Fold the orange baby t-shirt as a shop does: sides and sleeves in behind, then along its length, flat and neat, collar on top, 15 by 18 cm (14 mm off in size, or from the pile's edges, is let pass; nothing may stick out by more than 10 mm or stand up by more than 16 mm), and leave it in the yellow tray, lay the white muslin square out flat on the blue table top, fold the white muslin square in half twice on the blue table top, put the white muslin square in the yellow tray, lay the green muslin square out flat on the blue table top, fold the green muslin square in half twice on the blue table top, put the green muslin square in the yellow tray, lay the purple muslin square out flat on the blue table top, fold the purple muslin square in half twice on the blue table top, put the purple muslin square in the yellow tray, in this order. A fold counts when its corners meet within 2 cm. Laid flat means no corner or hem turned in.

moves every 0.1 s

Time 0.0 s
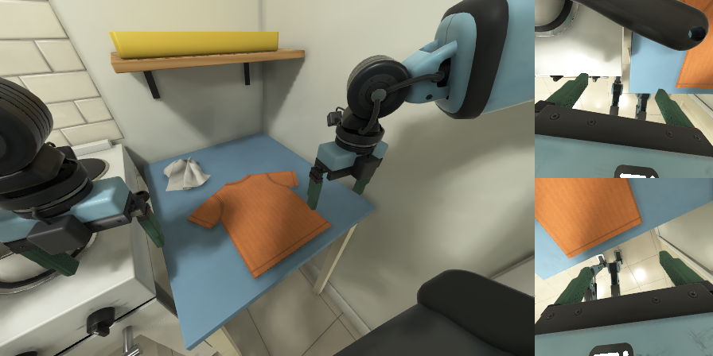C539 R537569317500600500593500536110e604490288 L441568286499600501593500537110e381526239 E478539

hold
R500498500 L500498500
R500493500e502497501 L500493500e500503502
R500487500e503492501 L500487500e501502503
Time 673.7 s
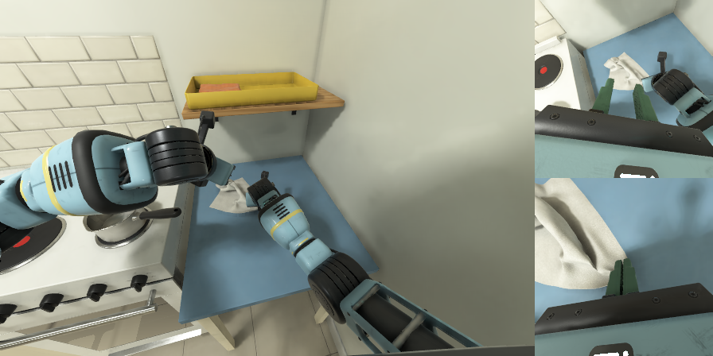C540 R494643379496585553600500508002e536598284 L468569346500564577591533473033e394553290 E497540

Le494464497
Le496465496
Le498464495
Le500464495
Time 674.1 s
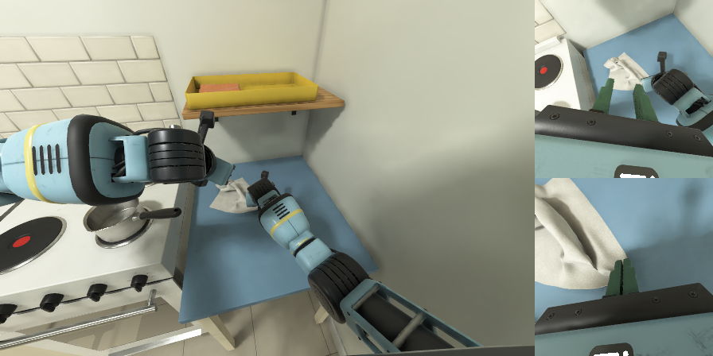C540 R494643379496585553600500508002e536598284 L468570346500564577591533473033e392537288 E497540

Le502464494
Le504463493
L500498500e504472494
Le501488497
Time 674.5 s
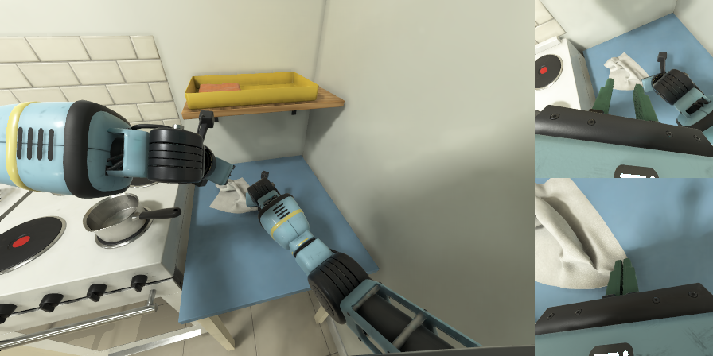C540 R494643379496585553600500508002e536598284 L468569346500564577591532473033e394523286 E497540

hold
hold
R504500498500500501500 L501503499500498500500
R509500497 L502505499499496500500
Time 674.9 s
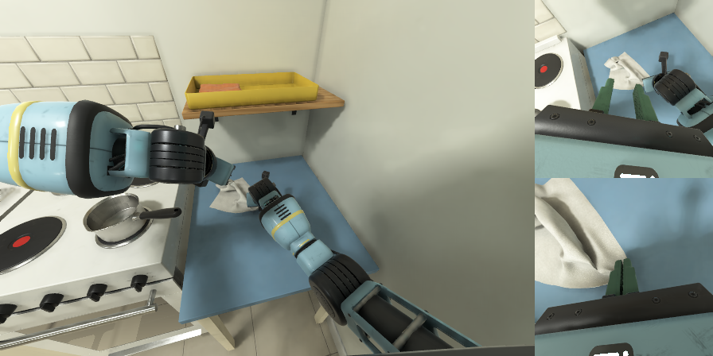C540 R495643379495585553600500508002e537599284 L468570346499564577591532474033e395522286 E497540

R513501496499501502500 L502507499498495500500
R514500495499501503500 L502508499498494499500
R515500494499501503500 L502510498498493499500
R517501492498501502500 L503510498498493499497
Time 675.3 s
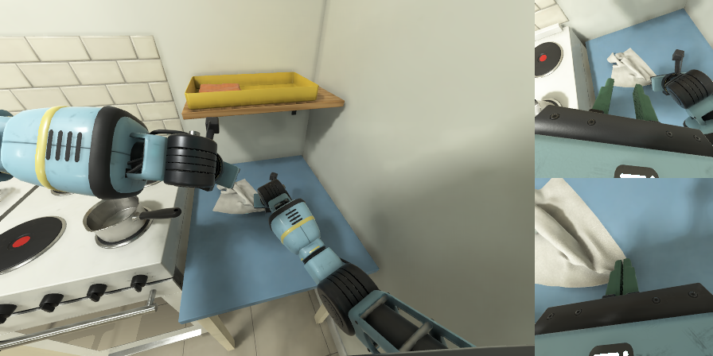C540 R501643376493585552600504507002e542604281 L469574345493567574594530482033e398524288 E497540

R519500492498502503500 L503511498498492498500
R520500491499503504500 L503513498497492498500
R521501490499503503500 L504514498497492497500
R522500489498503503500 L504514499497491497500
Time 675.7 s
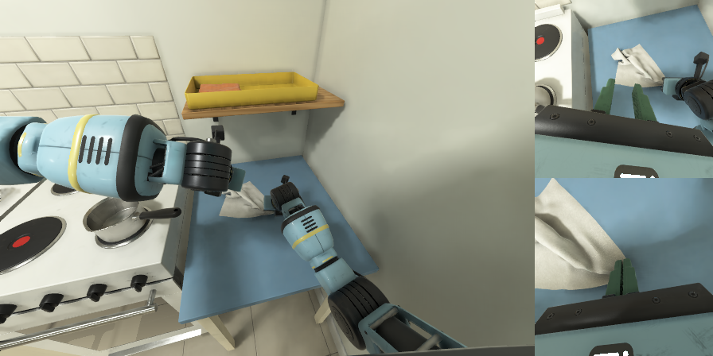C540 R509643373491586550600509504002e547610277 L470578345487569571596527491030e403526292 E497540

R523500488498503504500 L504515499497491496500
R524501486498503504500 L504515499496492496500e510506506
R524501486498504503500 L505516498496493495500
R524500486498505503500 L505516499496492493500
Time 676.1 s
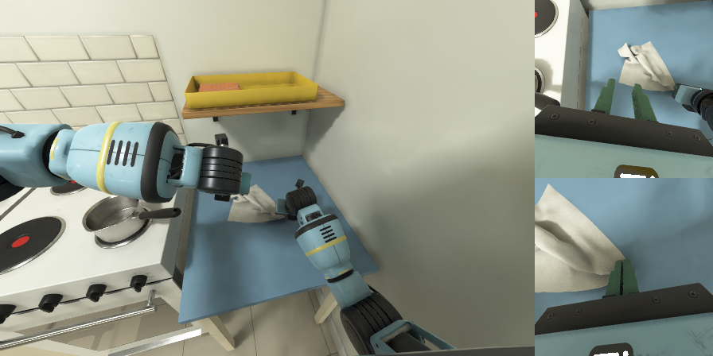C540 R519643366489587549599514499002e554615271 L472585344484574565598520501030e407529294 E497540

R524499485498506503500 L505517499496492492500
R524501483497507503500 L506517500496493492500
R523501483497507503500 L506516500497493492500
R522500483498506502500 L505516499497492492500
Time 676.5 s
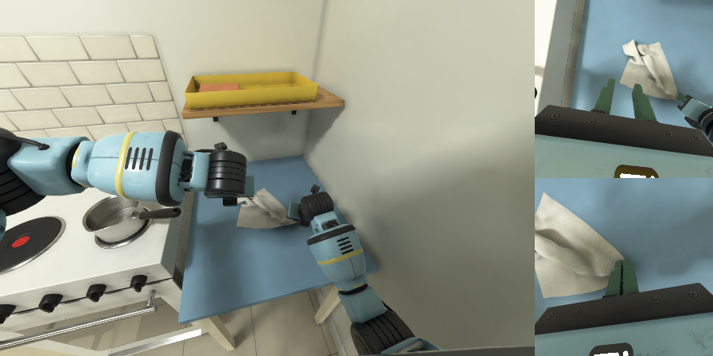C540 R530643359489588546597519488002e558620265 L475593344486580559599507513030e408535296 E497540

R520500482498505502500 L505515499497492493500
R517500482499505502500 L505513499497493494500
R515500482499504502500 L505512500498493494500e504506502
R514501482499504501500 L504512500498493494500
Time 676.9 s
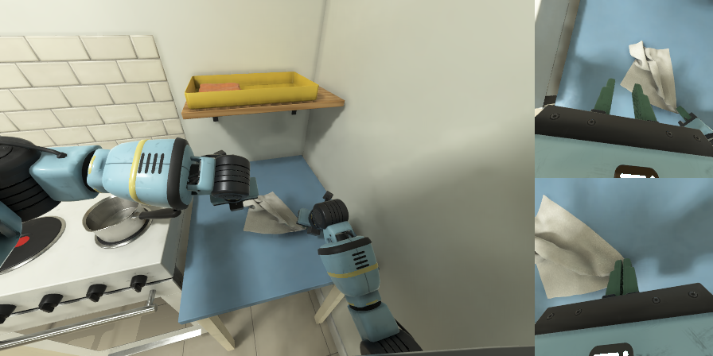C540 R537642351489588546596521481002e562623258 L477598344488583554597499524030e410540297 E497540

R513501483499503501500 L504511499498494495500
R511500484500502501500 L504510499498494496500
R509500485500502501500 L504508499498494496500
R508500486499502501500 L503507499498495497500
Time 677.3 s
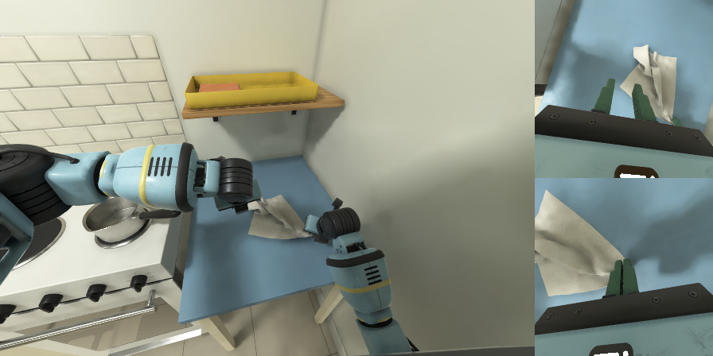C540 R542643344490588546595523478002e564626251 L478602343488586550594493533030e411543298 E497540

R507500488499502501500 L502506500499496497500
R506500490 L502505500499497498500
L501503500499498499500
L500501500500499499500
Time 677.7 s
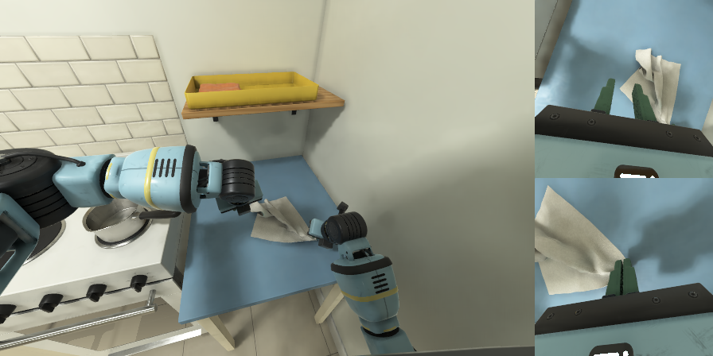C540 R544642341490588545594523476002e565627247 L479604344489587549593492537030e412545298 E497540

hold
L500500500
R500500499 L501501500
L503507502498499500500
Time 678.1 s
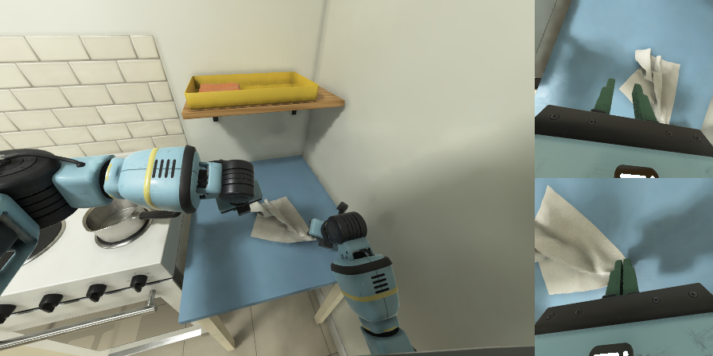C540 R544642340490588545594523476002e565627248 L479605344489587549592491537030e412545298 E497540

L505515505495498500500
L507522507493497500500
L508526507492496500497
L509529507491495499500e519515504
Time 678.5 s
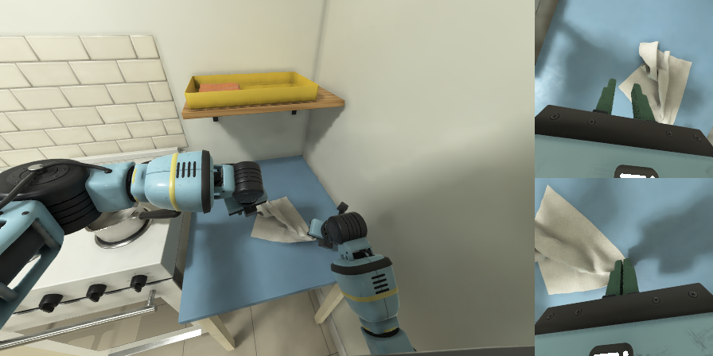C540 R544643340490589545594523476002e566627247 L482613346487591540591495542027e417550299 E497540

L509531506490495498500e519516503
L508532505490495498500e518518501
L507533503490496498500e517520500
L506531501491496497500e515519499
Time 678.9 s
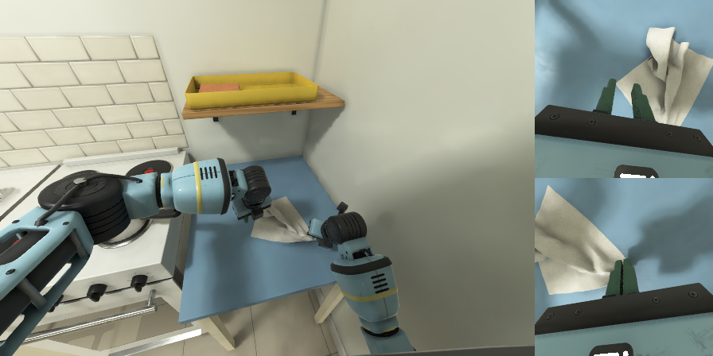C540 R544643341490589545594523476002e565627247 L485629349487597523587500549027e426558300 E497540

R500501500 L505530499491496497500e512519499
L504525499492497496500e509516498
L504522498494497496500
L502515499496497496500
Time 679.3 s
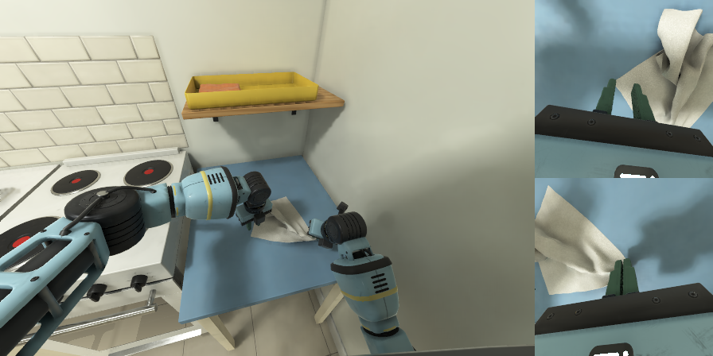C540 R544643341490588546594523476002e565627247 L487638348491599513585501553027e430565300 E497540

L502514498496498497500
L501508500
hold
hold
hold
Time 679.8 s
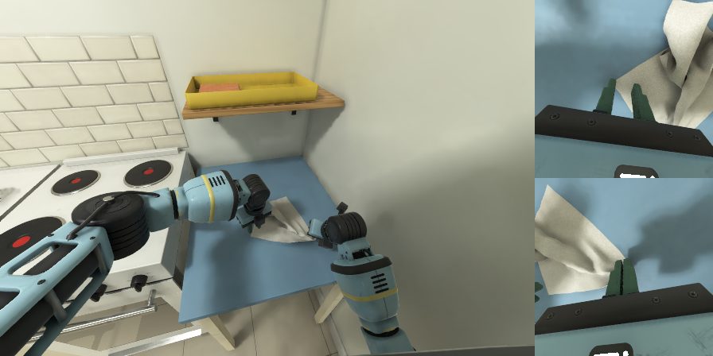C540 R544643341490588545594523476002e565627247 L488642348494599509584500555027e431568299 E497540

L500501500
L500503500
L500505499
L500505499
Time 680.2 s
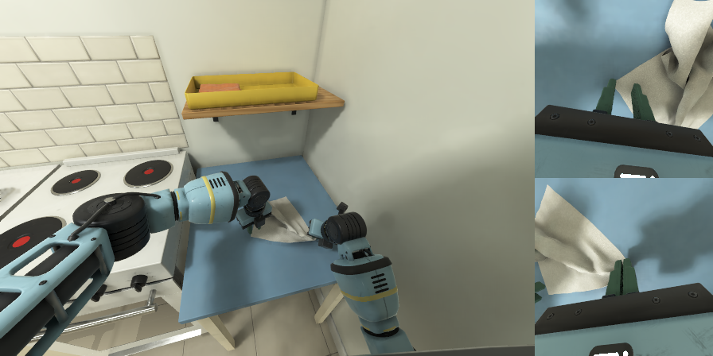C540 R544643341490588545594523476002e565627247 L488643348494599509584500555027e431569299 E497540

L501506499
L501506499
L500507500
L500506500
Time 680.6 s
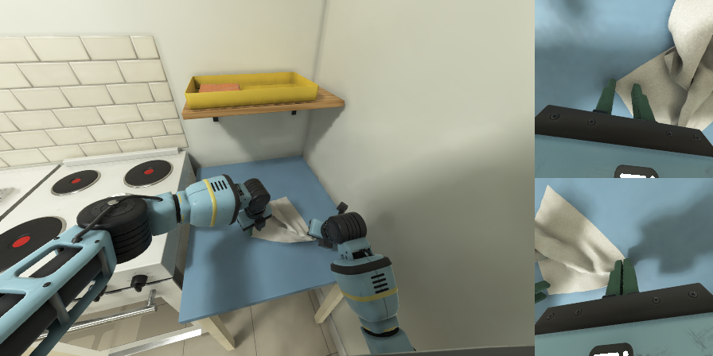C540 R544643341490588545594523476002e565627247 L488646348494599509584500555027e432570299 E497540

L500506500
L500505500
L500504500
L500502500
L500502500500500500497
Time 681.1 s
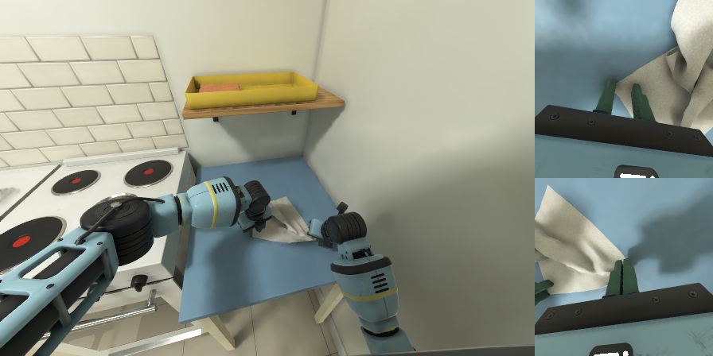C540 R544643341490588545594523476002e566627248 L488648348494599509584500555027e433571298 E497540

hold
L500502500500500500490
hold
L499502499500500500510
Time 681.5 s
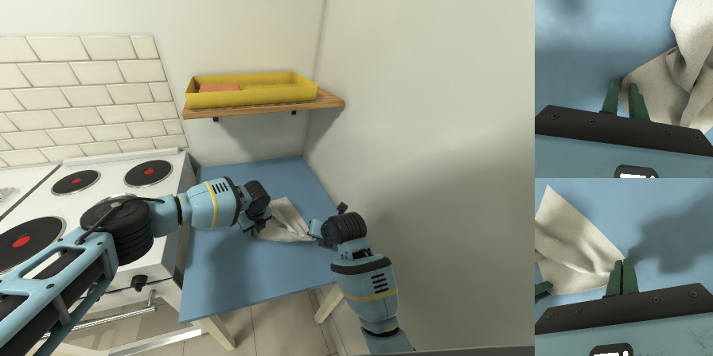C540 R544643341490588545594523476002e565627247 L488648348494599509584500554016e432571298 E497540

hold
hold
hold
hold
L500502500500500500494
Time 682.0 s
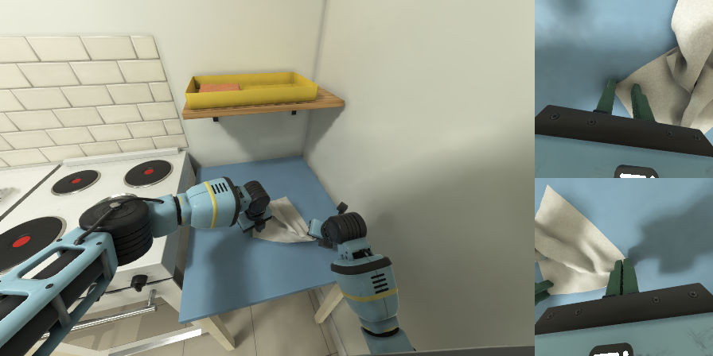C540 R544643341490588545594523476002e566627248 L488648348494599509584500554026e432571298 E497540

hold
hold
hold
L499502500499500500496
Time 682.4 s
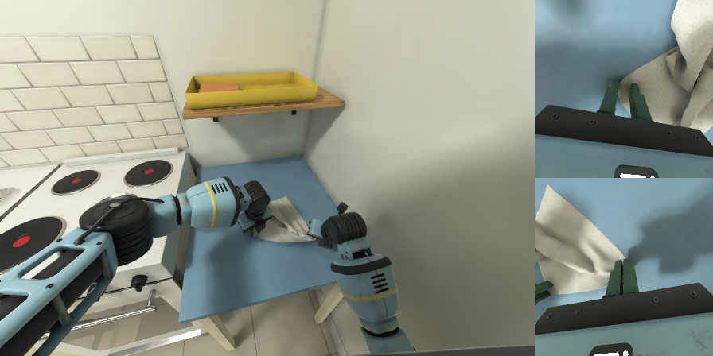C540 R544643341490588545594523476002e566627248 L488648348494599509584500554016e432571298 E497540

hold
hold
hold
L499502500500500500496
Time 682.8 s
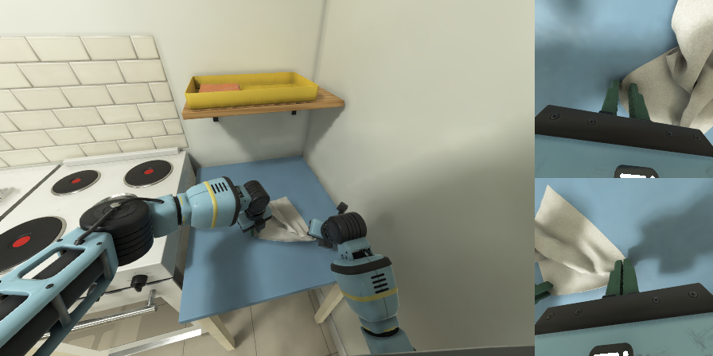C540 R544643341490588545594523476002e565627248 L488648348495599509584500554012e432572298 E497540

hold
hold
hold
L500502500500500501496
hold
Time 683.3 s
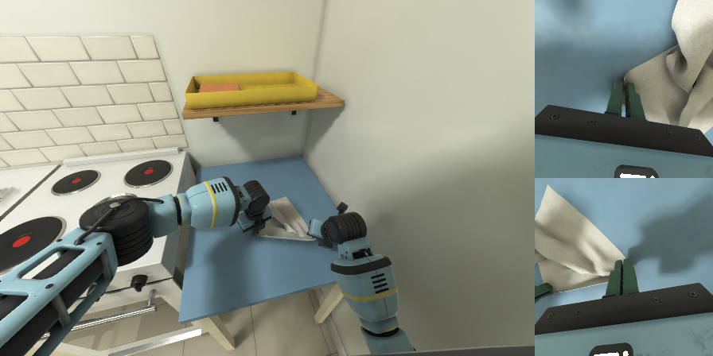C540 R544643341490588545594523476002e566627248 L488648348494599509584500554007e432572298 E497540

hold
hold
L499502500500500500497
hold
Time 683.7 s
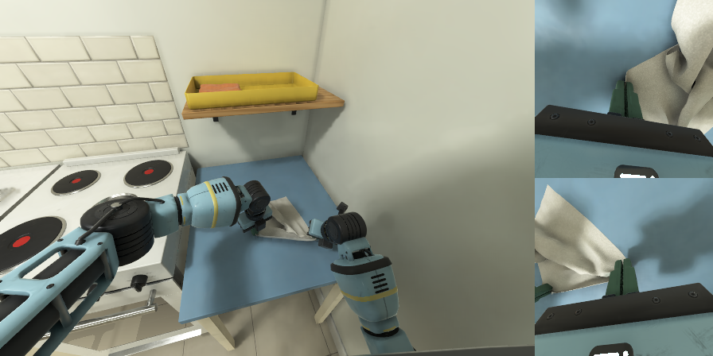C540 R544643341490588545594523476002e566627248 L488648348494599509584500554002e432572298 E497540

L499502500500500500505
hold
L499502500500500500495
hold
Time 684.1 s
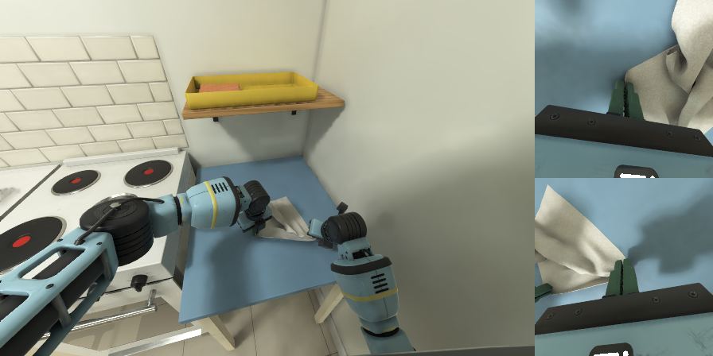C540 R544643341490588545594523476002e566627248 L488648348494599509584500554003e432572298 E497540

hold
hold
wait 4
R499496502501500500500 L499497500502499501500
R499492504502500501500 L499492500505499501500
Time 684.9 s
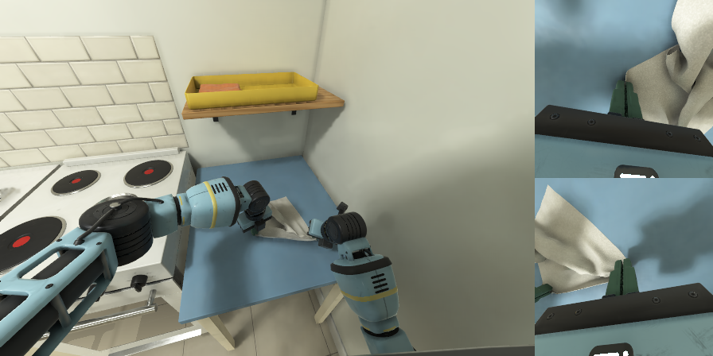C540 R544642341490588546594523477002e565627248 L488647348494599510584500555002e432571298 E497540

R498488505503500501500 L500486500507500500500
R498487505503500500500 L500484499507500500500
R497485507503499500500 L499481499508499501500e489485503
R497483508503499500500 L498479500509499501500
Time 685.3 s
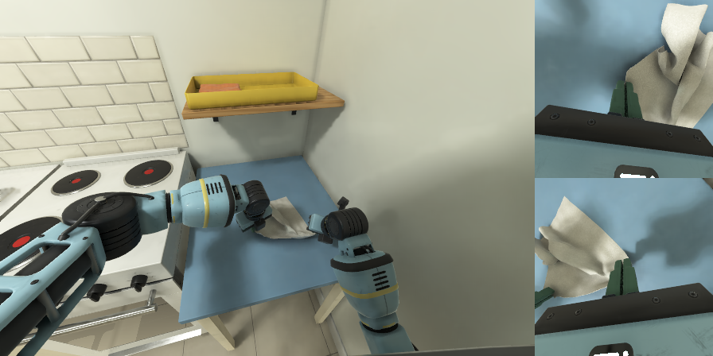C540 R543638343489586549594525478002e565626250 L488642347493598519584495555002e427567299 E497540

R496481509504499501500 L499477501510499501500
R496479510504499501500 L498476501510499501500
R496478512505499500500 L498474501511499501500
R495477513505499500500 L497473502512499502500
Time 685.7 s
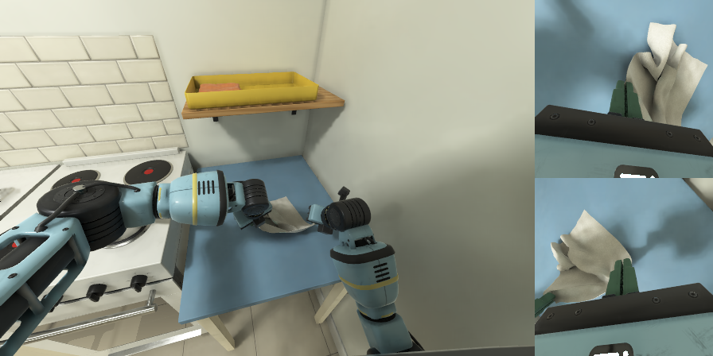C540 R541629347487583554594527481002e564625255 L487631347492594533583488555002e422561299 E497540

R494474514505499501500 L496471503512499502500e493482501
R493472515505499501500 L495470504512499502500e493481500
R492471517506499500500 L494468505512499502500e493483500
R491471519506498500500 L494469506513498502500e493484500
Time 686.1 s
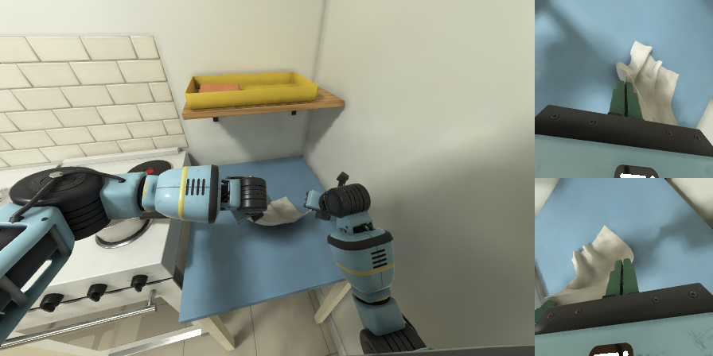C540 R538616354486578561595529485002e562621262 L485617349488585552583479553002e419554300 E497540

R492470520506498500500 L493468508513498502500e494484500
R492467521507499500500 L493467509512498502500e494484499
R492468521507499500500 L493468510511499501500e495485499
R493470520506499501500 L494469510510499501500e496485499
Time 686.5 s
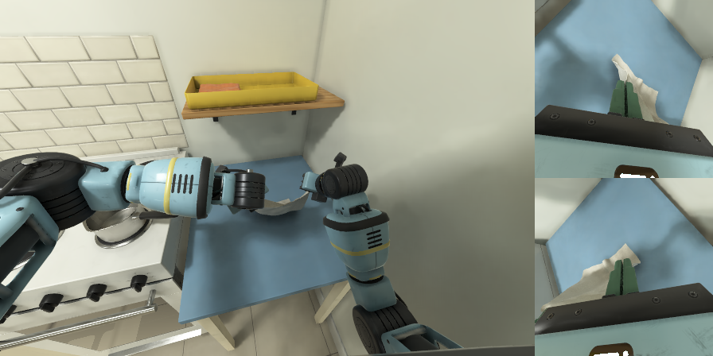C540 R535602363485572568595530490002e560616272 L482603352485574566582472550002e417547299 E497540

R494471519505499501500 L496471510508499502500e498486499
R495471518505500501500 L497471511507499502500e500486499
R496473517505500501500 L497473513506500501500e499487499
R497475516505500501500 L497475513506500501500e499488499
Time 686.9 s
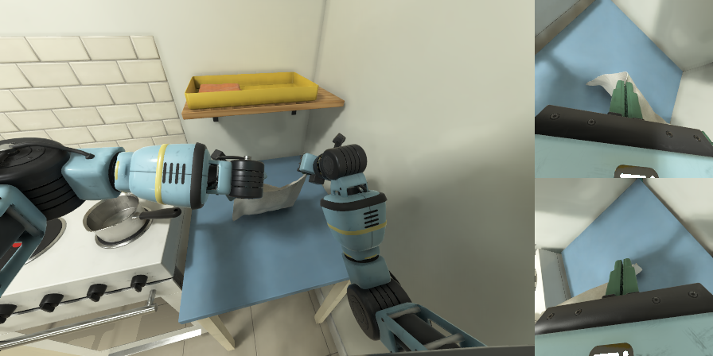C540 R533592370483567572595531492002e558609280 L480592356483567573582469548002e416541299 E497540

R497477515504500501500 L497477514505500501500
R497478513504500501500 L497478514504500501500
R497480512504500501500 L497480514503500501500
R497481511503500501500 L497482513503500500500
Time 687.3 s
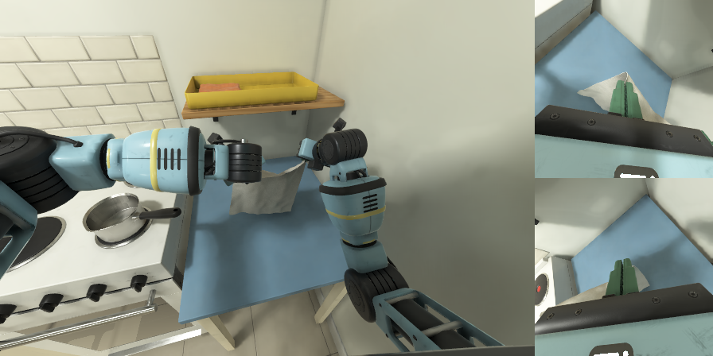C540 R531581376482562576594533495002e557604285 L479581363482561577582467546002e416537299 E497540

R498484510503500501500 L497484512503500500500
R498486509 L497485511
R498488507502500500500 L498488510e501492499
R499489506502500500500 L499490508
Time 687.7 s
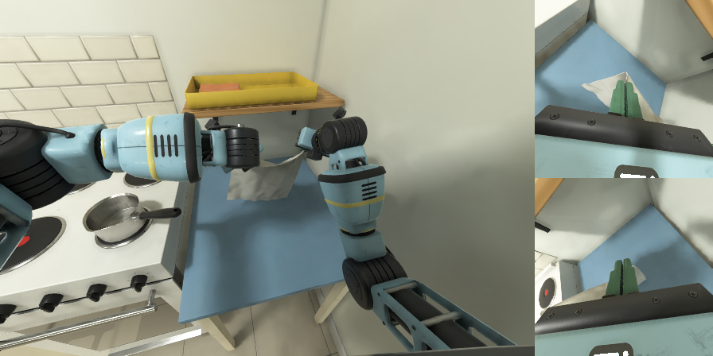C540 R530574380482559578594534496002e556600288 L478574368482559579582466545002e416534298 E497540

R499495503 L499495505
R500498501 L500498502501501500500
hold
L500500499500500500500
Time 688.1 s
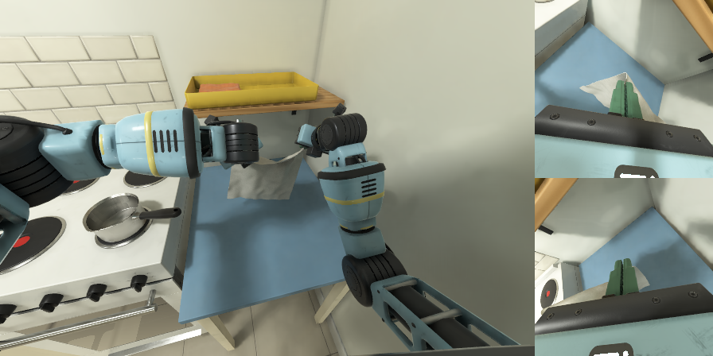C540 R530573381482559579594534496002e556599289 L478573369482558579583465544002e416533298 E497540

hold
L500500500
hold
hold
